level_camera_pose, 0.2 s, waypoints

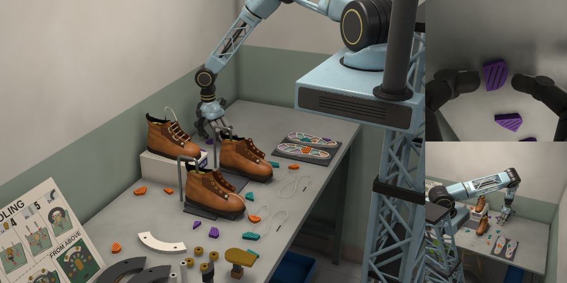R -34 929 1855, 4 100 -3, 72 -5 -70, 36, tips 0 -31 158, 30 122 160, 0 28 161, -30 122 160. Camera 945, -1 45 89, 100 3 0
R491732714504600497572495430036t500500500i500500500m500500500r500500500

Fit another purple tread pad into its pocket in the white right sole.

R491733714504600497571495430026t500504500i500503497m500494500r500504496
